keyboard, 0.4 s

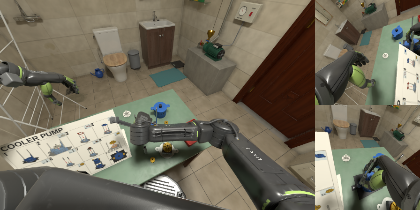R -106 514 293, -31 94 14, 27 -5 96, 29, tips 15 25 124, 24 68 126, 6 69 126, -10 41 66, -21 39 59. L -375 324 316, 0 100 -1, -43 0 -90, 60, tips 15 -9 125, 21 -85 126, 4 -84 125, -12 -85 122, -27 -87 109. Base. Head 11 50. Camera 663, 0 77 64, 100 0 0

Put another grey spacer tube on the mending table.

R> a1 f13 x14 thumb 0 6 0 index 0 -8 0 middle 0 -8 0
